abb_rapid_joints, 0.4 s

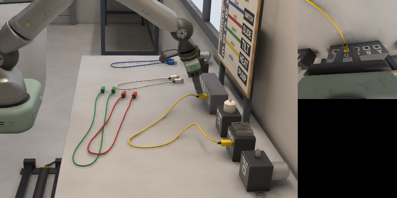R joints 6 41 1 81 5 39 -8, 711 -41 68, 32 5 -95, 0 100 5, 25. Torso joints 487. Base. Camera 410 -1505 643, 8 92 -39, 100 -8 3
MoveAbsJ [5.5,40.9,1.0,81.3,5.5,39.5,-8.1], vmax, fine, tool0;
g_MoveTo 24.9;
Set_torso [486.6];
Set_base [0.0,0.0,0.0];

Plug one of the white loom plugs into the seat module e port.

MoveAbsJ [-2.7,37.4,2.3,86.3,2.4,37.7,-6.5], vmax, fine, tool0;
g_MoveTo 17.9;
